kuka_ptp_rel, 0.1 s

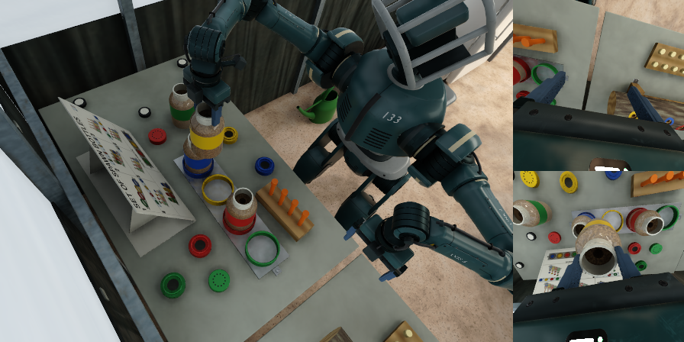R joints 126 35 -106 76 117 -102 31, 502 -217 341, -1 -1 -100, -17 99 -1, 55. L joints 107 66 -86 119 106 -104 55, 369 278 242, 0 0 -100, 0 100 0, 110. Torso joints 354. Base. Camera 798 262 996, -39 -36 -85, -80 59 12

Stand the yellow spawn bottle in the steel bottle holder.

R: PTP_REL {A1 -1.58, A2 -1.63, A3 0.03, A4 0.83, A5 -0.38, A6 2.15, A7 1.16}
R: GRIP(40.3)
L: PTP_REL {A1 -0.06, A2 0.01, A3 -0.04, A4 0.02, A5 -0.07, A6 0.07, A7 -0.01}
